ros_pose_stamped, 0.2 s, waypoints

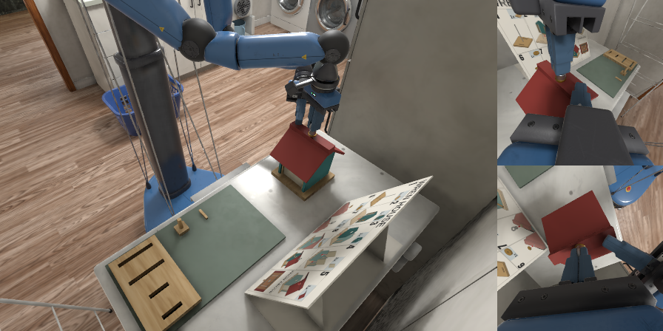R 583 133 1073, 0 0 -100, -95 32 0, 6. L 525 143 1053, 53 -77 -36, -83 -56 -1, 0. Base. Camera 903 -462 1605, -47 49 -74, 71 71 2
right_pose: {position: {x: 0.5829, y: 0.1327, z: 1.0727}, orientation: {x: 0.582, y: -0.813, z: 0.001, w: 0.001}}
right_gripper: {position: 0.0056}
left_pose: {position: {x: 0.5245, y: 0.1426, z: 1.0534}, orientation: {x: 0.726, y: -0.388, z: 0.503, w: 0.263}}
left_gripper: {position: 0.0000}
base: {forward: 0.0000, left: 0.0000, turn_left: 0.000}

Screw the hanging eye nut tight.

right_pose: {position: {x: 0.5849, y: 0.1339, z: 1.0715}, orientation: {x: 0.360, y: -0.933, z: 0.001, w: 0.001}}
right_gripper: {position: 0.0000}
left_pose: {position: {x: 0.5245, y: 0.1425, z: 1.0444}, orientation: {x: 0.732, y: -0.389, z: 0.493, w: 0.262}}
base: {forward: 0.0001, left: 0.0001, turn_left: 0.000}
